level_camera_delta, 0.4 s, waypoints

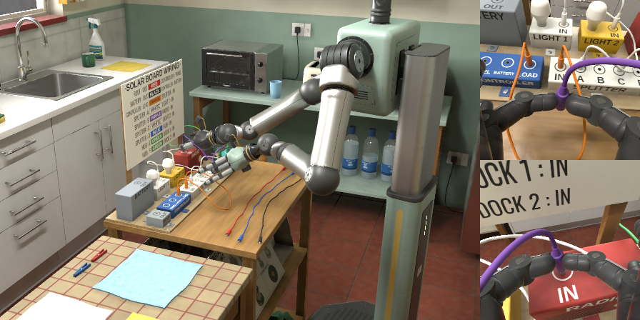R -221 824 2194, -78 39 49, 52 -2 85, 5, tips 0 -13 130, 23 78 145, 0 10 131, -23 78 144. L -88 807 1912, -81 51 30, 36 2 93, 5, tips 0 14 129, 23 -78 145, 0 -9 131, -23 -78 145. Base. Camera 947, 0 37 93, 100 -1 0

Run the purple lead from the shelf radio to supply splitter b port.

R502510499498500501495t500516489i500500500m500476482r500499501 L500500500500500500495t500494496i500501500m500509495r500500500 B500500500
